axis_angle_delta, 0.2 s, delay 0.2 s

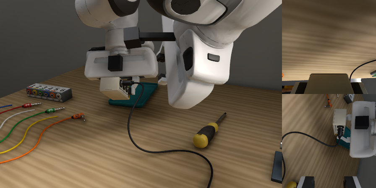R 563 -64 199, 29 71 -64, 59 40 70, 36. L 649 115 89, -45 -24 -86, 33 -94 9, 50. Camera 120 -307 344, 77 52 -37, 54 -84 -4

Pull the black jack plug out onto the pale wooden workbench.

right position: 2.9 7.3 -2.1; rotation: 0.22 -0.82 -0.52 0.3
left position: -1.0 2.0 0.4; rotation: 0.16 0.39 0.91 14.4; gripper: 4.0
